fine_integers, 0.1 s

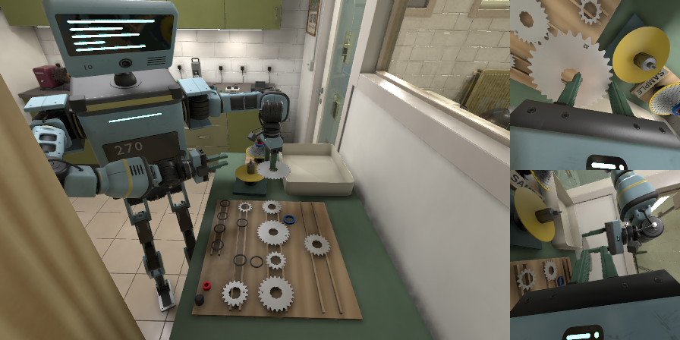R 291 248 227, -1 100 0, -1 0 100, 20. L 334 424 188, 0 0 -100, -99 16 0, 50. Base. Camera 1012 -22 688, -73 41 -55, 48 88 1
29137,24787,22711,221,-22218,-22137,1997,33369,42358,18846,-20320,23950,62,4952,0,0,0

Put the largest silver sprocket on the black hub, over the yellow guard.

29457,24678,22645,206,-22188,-22144,1997,33661,42247,18827,-20315,23968,101,4092,-3204,-466,668
